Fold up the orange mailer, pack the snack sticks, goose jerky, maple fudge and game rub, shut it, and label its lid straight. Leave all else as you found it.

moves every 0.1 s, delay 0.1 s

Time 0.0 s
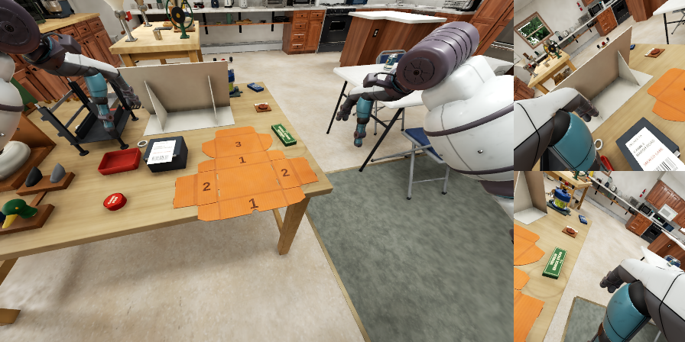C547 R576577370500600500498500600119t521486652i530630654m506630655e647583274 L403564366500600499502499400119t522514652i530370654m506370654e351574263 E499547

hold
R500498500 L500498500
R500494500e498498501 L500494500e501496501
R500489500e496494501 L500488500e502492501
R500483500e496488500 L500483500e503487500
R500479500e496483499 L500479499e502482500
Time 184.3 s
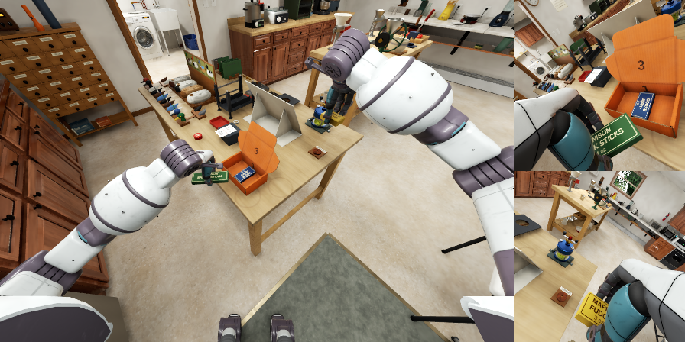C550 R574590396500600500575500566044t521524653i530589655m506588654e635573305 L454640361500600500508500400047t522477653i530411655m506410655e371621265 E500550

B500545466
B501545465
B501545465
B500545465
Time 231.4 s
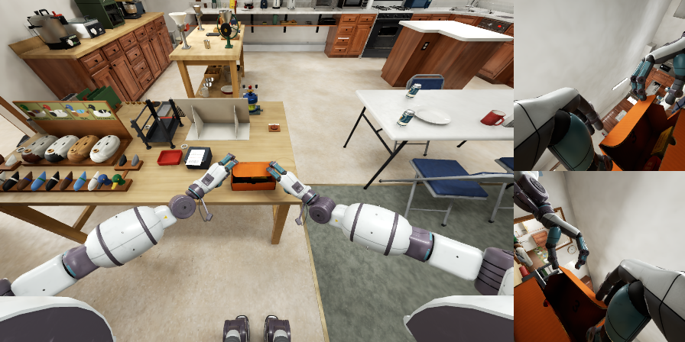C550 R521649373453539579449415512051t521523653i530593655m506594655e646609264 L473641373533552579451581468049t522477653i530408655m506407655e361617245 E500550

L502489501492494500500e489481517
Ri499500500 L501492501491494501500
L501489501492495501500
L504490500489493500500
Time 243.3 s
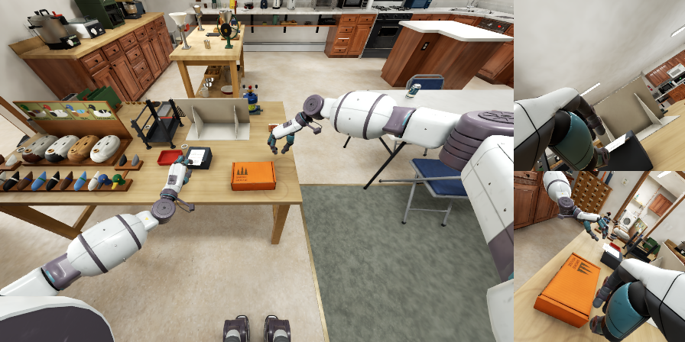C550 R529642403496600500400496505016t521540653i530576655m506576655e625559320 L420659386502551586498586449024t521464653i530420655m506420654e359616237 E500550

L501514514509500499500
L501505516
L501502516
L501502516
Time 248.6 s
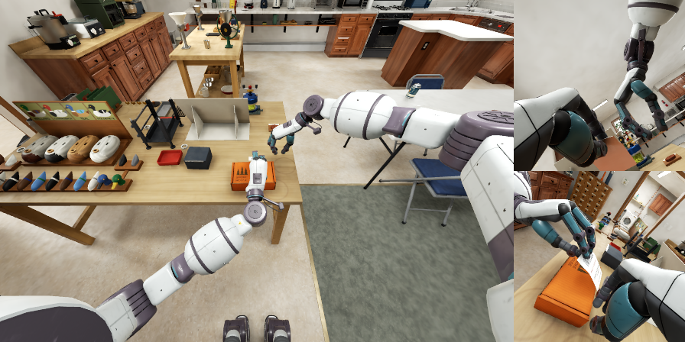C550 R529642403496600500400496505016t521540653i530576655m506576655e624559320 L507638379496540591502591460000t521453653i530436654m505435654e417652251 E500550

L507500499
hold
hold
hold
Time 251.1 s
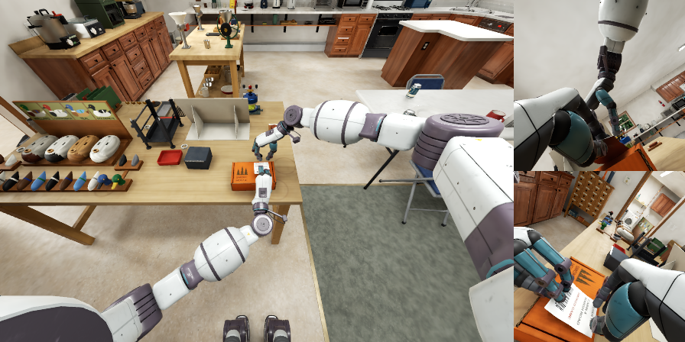C550 R510652400496600500400496505016t521540653i530576655m506576655e613565326 L510657377497540591501591460000t522453653i530436654m506436654e419653249 E500550

R497513498e496504501
R499512499
R499512499
R500512498
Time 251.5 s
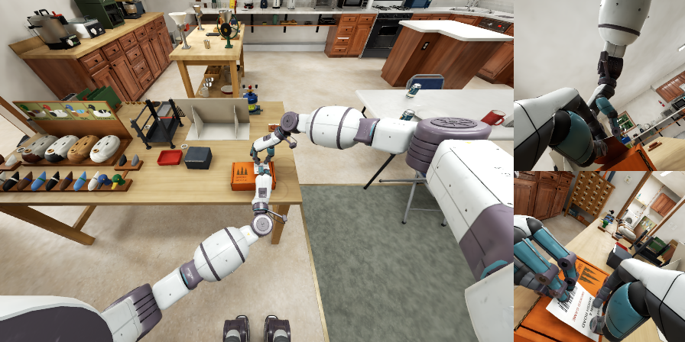C550 R508657399496600500400496505016t521540653i530576655m506576655e611567327 L510656377497540591501591460000t522453653i530436654m506436654e418653249 E500550

R500510499
Lt502494498m500502498
hold
hold
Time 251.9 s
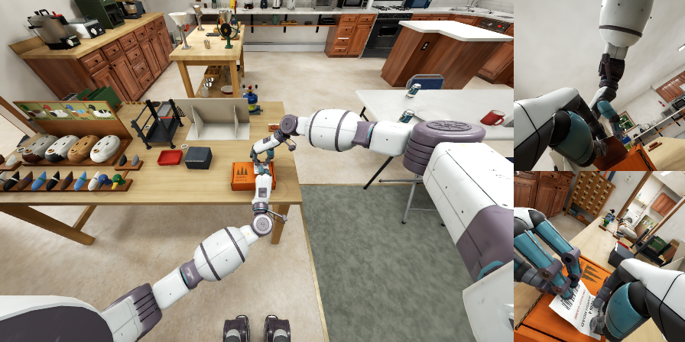C550 R508660399497600500400497505015t521540653i530576655m506576655e611569327 L510657377497540591501591460000t522453653i530436654m506436654e418653249 E500550

hold
Rt500499500
Lt501497500i500502500m500501500
Lt500499500i500501500m500500501
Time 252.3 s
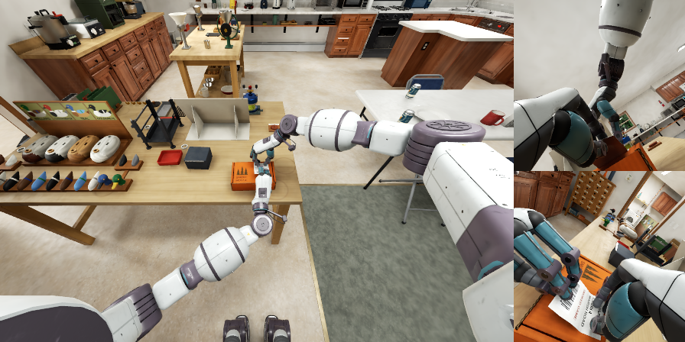C550 R508660399497600500400497505016t521540653i530576655m506576655e611569327 L510657377497541591501591459000t522453653i530436655m506436653e418653249 E500550

Lt500501500i500499500m500499500
Rt501499500
Lt500501499i500498499m500498499
Lt500502500i500498500
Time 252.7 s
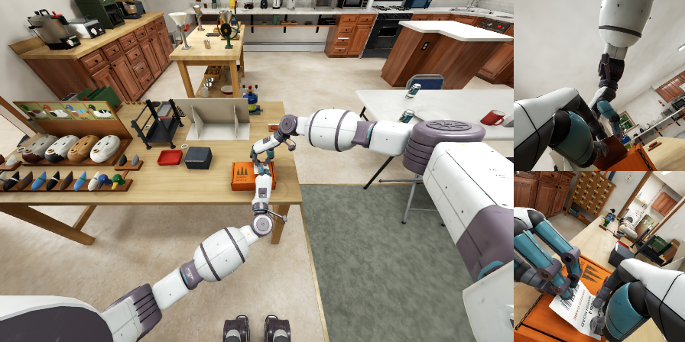C550 R508660399497600500400497505016t521540653i530576655m506576655e611569327 L510657377497540591501591460000t522455653i530435654m506435653e418653249 E500550

Lt500506500i500494500m500494500
Lt500509500i500490500m500491501
Rt501499501 Lt500509500i500491500
Lt500507500m500495501
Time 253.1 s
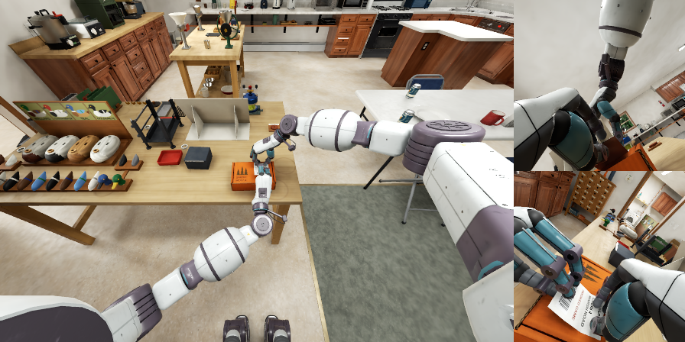C550 R508660399497600500400497505016t521540653i530576655m506576655e611569327 L510657377497540591501591460016t522463653i530426654m506426654e418653249 E500550

hold
R501505500
Lt499501500
Lt499500501
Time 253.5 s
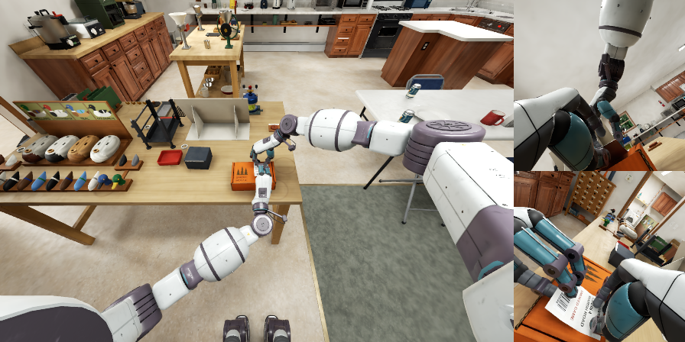C550 R508660399497600500400497505016t522540653i530576655m506576655e611569327 L510657377497540591501591460022t522466653i530424654m506424654e419653249 E500550

Rt500499501 Lt499499501
Lt499498501
Lt499497500
Lt499497500
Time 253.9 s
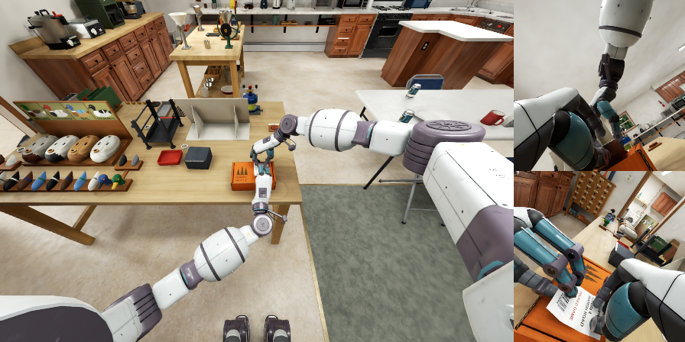C550 R508660399497600500400497505015t522540654i530576655m506576655e611569327 L510656377497540591501591460020t522465654i530424654m506424654e418653249 E500550

L499501502
hold
Rt500498500
hold
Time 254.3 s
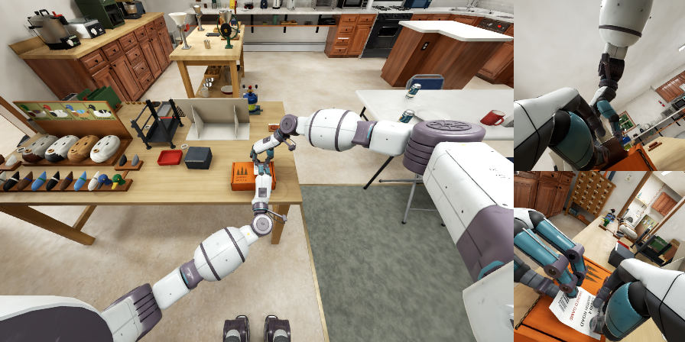C550 R508660399497600500400497505015t522540654i530576655m506576655e611569327 L510657377497540591501591460018t522462654i530424654m506424654e418653249 E500550

hold
L500500496t499500499
R501506500 L500500491
L501501485
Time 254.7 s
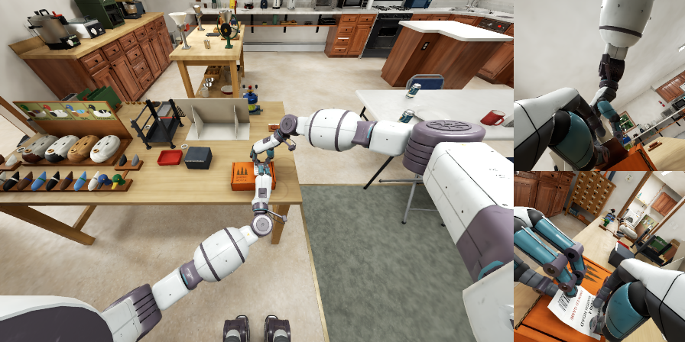C550 R508660399497600500400497505016t522540653i530576655m506576655e611569327 L510657375498541591501591460018t521462653i530424654m506424654e418653248 E500550

L501501482
Rt499498500 L502502480499500500500t500499500
L503504480496500500500t500498500
L507508481491500500500e503504484
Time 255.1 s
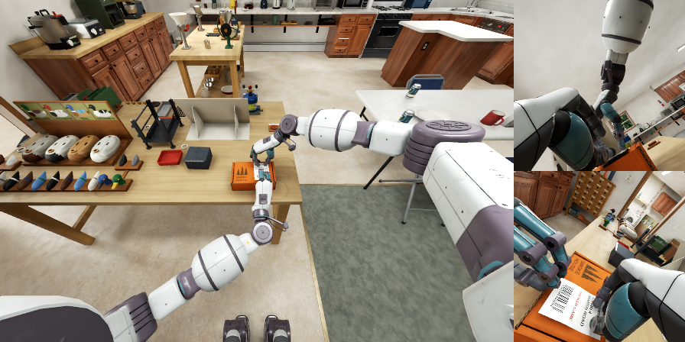C550 R508660399497600500400497505016t522540653i530576655m506576655e611569327 L511657368497542591501591458017t521462653i530424654m506424654e417654242 E500550

L510514481486499499500e509505483
L512519484483499499500e514506485
L511524488483499500500e515506487
Rt499498501 L507527496488499500500e511504494
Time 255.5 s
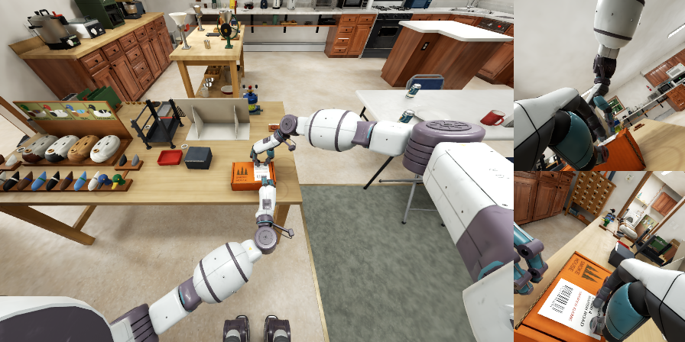C550 R508660399497600500400497505016t521540653i530576655m506576655e611569327 L515665360497560580502580440016t521460653i530424654m506424654e421656236 E500550

R501506499 L502527504
R500506495 L499520510
R501506489 L500511512
R501506481 L501503508
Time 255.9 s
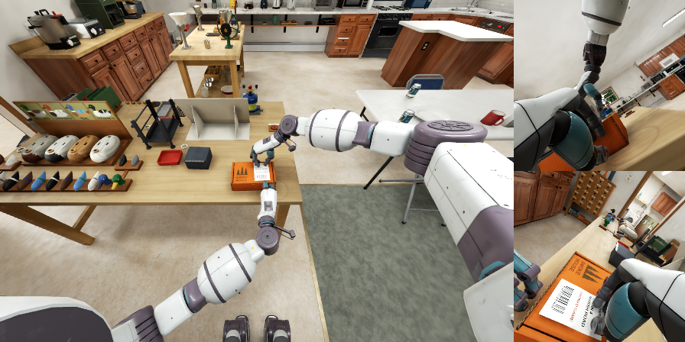C550 R508660397497600501400497505015t518540653i530576655m506576655e612568326 L516673362497564577503577436016t521460653i530424654m506424654e424656237 E500550

R501506476t504497502e513497493
R502505474t505497502 Lm500498501
R502505474t507497502 L500500502
R501505474t507497501 Lm499498501
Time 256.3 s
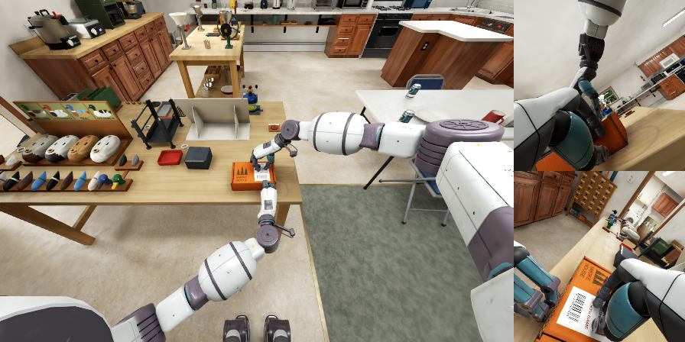C550 R508660388497600501400497505016t518540654i530576655m506576655e618566324 L516673363497564577503577436016t521461653i530424654m506425654e424656238 E500550

R501505475t507497501 Lm499497501
R501504477t506498500e511497494
R501503481 L499500501
R501497489 L499500498
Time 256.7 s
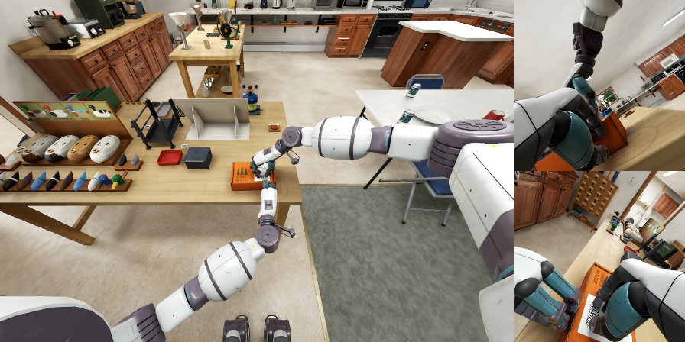C550 R508660379497600501400497505017t523539654i530576655m506576655e622564321 L516673363497564577503577436016t521461653i530424654m505425654e424656237 E500550

R500489495 L500499494m500497501
R500480499t499500500 L501494486
R500477500t497502500 L501489480m500501500
R500484500e502489500 L500491483
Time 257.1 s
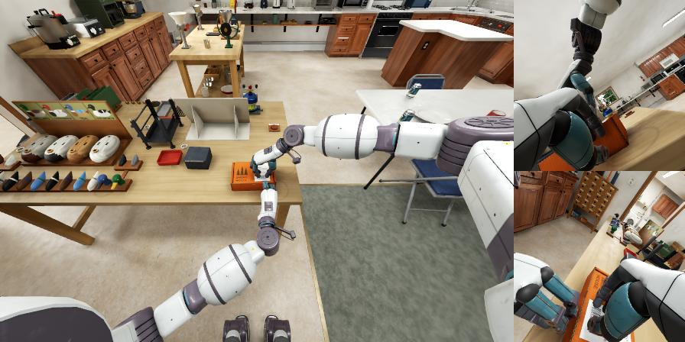C550 R509654378496600501400496505017t524538654i530576655m506576655e624561320 L516670358497564577503577436017t521461653i530424654m505422655e423656233 E500550

R500494499t498501500
R500501500
hold
hold
